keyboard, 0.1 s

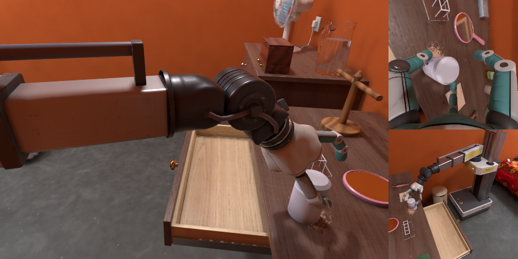R 237 291 360, 70 69 20, 57 -36 -74, 88, tips 0 -53 147, 45 26 147, -45 26 146. Camera 388, 1 48 87, 100 -2 0

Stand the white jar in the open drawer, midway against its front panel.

> x12 thumb 0 4 0 index -3 -2 0 middle 3 -2 0
